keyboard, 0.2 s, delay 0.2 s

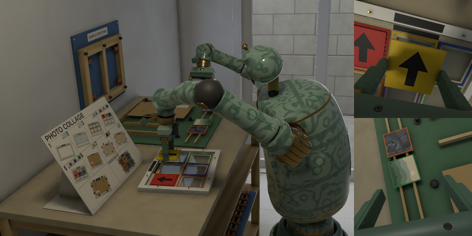R 72 644 2079, -19 83 -53, -94 0 33, 94. L -72 713 1570, 0 100 4, 20 -4 98, 79. Base. Camera 791, -2 35 94, 100 6 0

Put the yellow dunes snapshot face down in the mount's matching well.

R> d24 f9 w53 i8 l3 L> f2 x6
